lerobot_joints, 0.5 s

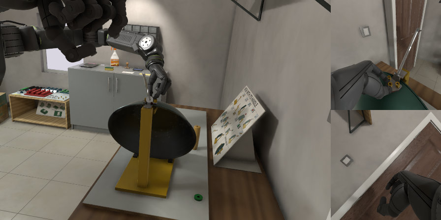R joints 84 63 -56 113 42 -65 50, 602 -278 510, 64 0 -77, 77 0 64, 11, tips 14 23 91, 14 56 92, 5 36 62, -8 34 55, -17 33 50. L joints 102 59 -104 87 129 -48 -1, 568 216 313, -23 -48 -85, -90 43 0, 0, tips 11 -30 104, 14 -47 105, 5 -38 54, -8 -34 48, -18 -34 44. Torso joints 784. Base. Camera 701 -532 538, -11 94 -33, 99 15 8
{"right_j1.pos": 84.3, "right_j2.pos": 63.2, "right_j3.pos": -55.6, "right_j4.pos": 113.3, "right_j5.pos": 41.9, "right_j6.pos": -64.8, "right_j7.pos": 50.2, "right_grip.pos": 13, "right_thumb_x.pos": 14.3, "right_thumb_y.pos": 22.9, "right_thumb_z.pos": 90.9, "right_index_x.pos": 14.4, "right_index_y.pos": 56.1, "right_index_z.pos": 92.0, "right_middle_x.pos": 5.0, "right_middle_y.pos": 36.2, "right_middle_z.pos": 62.2, "right_ring_x.pos": -7.9, "right_ring_y.pos": 33.6, "right_ring_z.pos": 55.3, "right_little_x.pos": -17.4, "right_little_y.pos": 33.2, "right_little_z.pos": 50.4, "left_j1.pos": 101.7, "left_j2.pos": 59.1, "left_j3.pos": -104.2, "left_j4.pos": 87.5, "left_j5.pos": 128.6, "left_j6.pos": -48.4, "left_j7.pos": -0.6, "left_grip.pos": 0, "left_thumb_x.pos": 11.1, "left_thumb_y.pos": -30.0, "left_thumb_z.pos": 104.0, "left_index_x.pos": 14.3, "left_index_y.pos": -47.1, "left_index_z.pos": 105.4, "left_middle_x.pos": 5.2, "left_middle_y.pos": -37.9, "left_middle_z.pos": 53.5, "left_ring_x.pos": -8.2, "left_ring_y.pos": -34.3, "left_ring_z.pos": 48.4, "left_little_x.pos": -18.0, "left_little_y.pos": -34.2, "left_little_z.pos": 44.1, "t1.pos": 784.3, "forward.pos": 0.0, "left.pos": 0.0, "turn_left.pos": 0.0}

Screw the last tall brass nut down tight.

{"right_j1.pos": 84.0, "right_j2.pos": 63.4, "right_j3.pos": -55.7, "right_j4.pos": 113.5, "right_j5.pos": 41.7, "right_j6.pos": -64.6, "right_j7.pos": 50.4, "right_grip.pos": 13, "right_thumb_x.pos": 14.2, "right_thumb_y.pos": 23.1, "right_thumb_z.pos": 90.8, "right_index_x.pos": 15.0, "right_index_y.pos": 55.3, "right_index_z.pos": 92.0, "right_middle_x.pos": 5.0, "right_middle_y.pos": 36.3, "right_middle_z.pos": 62.3, "right_ring_x.pos": -8.0, "right_ring_y.pos": 33.6, "right_ring_z.pos": 54.9, "right_little_x.pos": -17.7, "right_little_y.pos": 33.2, "right_little_z.pos": 49.8, "left_j1.pos": 103.2, "left_j2.pos": 59.9, "left_j3.pos": -106.2, "left_j4.pos": 89.5, "left_j5.pos": 127.2, "left_j6.pos": -46.0, "left_j7.pos": 2.6, "left_grip.pos": 2, "left_thumb_x.pos": 11.0, "left_thumb_y.pos": -28.3, "left_thumb_z.pos": 104.0, "left_index_x.pos": 14.0, "left_index_y.pos": -48.7, "left_index_z.pos": 105.3, "left_middle_x.pos": 5.2, "left_middle_y.pos": -37.9, "left_middle_z.pos": 53.3, "left_ring_x.pos": -8.2, "left_ring_y.pos": -34.5, "left_ring_z.pos": 48.2, "left_little_x.pos": -17.8, "left_little_y.pos": -34.3, "left_little_z.pos": 44.2, "t1.pos": 786.1, "forward.pos": 0.0, "left.pos": 0.0, "turn_left.pos": 0.0}
